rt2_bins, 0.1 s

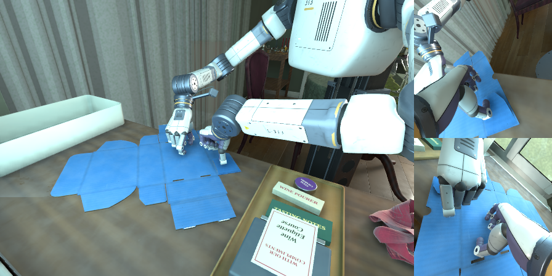R 514 -21 730, -11 7 -99, 53 85 0, 30, tips 15 15 107, 16 78 108, 6 44 74, -10 40 66, -22 39 60. L 433 51 740, 0 -10 -100, 2 99 -10, 31, tips 16 -15 107, 16 -78 107, 6 -44 74, -10 -40 66, -22 -39 60. Camera 633 576 1099, -26 -84 -47, -96 29 2

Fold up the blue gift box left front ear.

0 128 128 128 128 128 128 170 128 128 128 128 128 128 128 128 128 128 128 128 128 128 128 128 128 137 128 128 128 175 128 128 128 128 128 128 128 128 128 128 128 128 128 128 128
